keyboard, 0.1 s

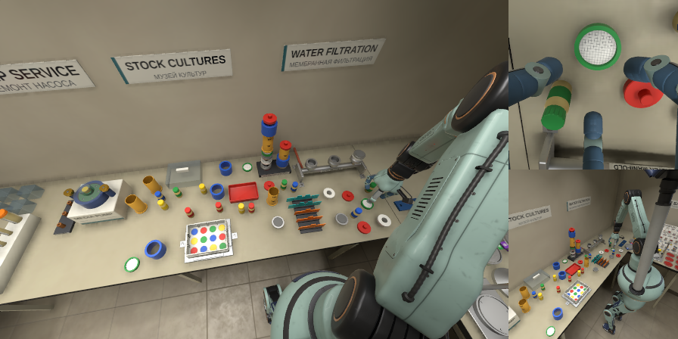R 498 700 373, 0 100 1, -97 0 22, 56, tips 0 -36 147, 31 18 147, -31 18 147. Base. Head -9 54. Camera 770, 0 81 58, 100 0 0

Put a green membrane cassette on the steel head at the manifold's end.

> f11 s4 q1 x1
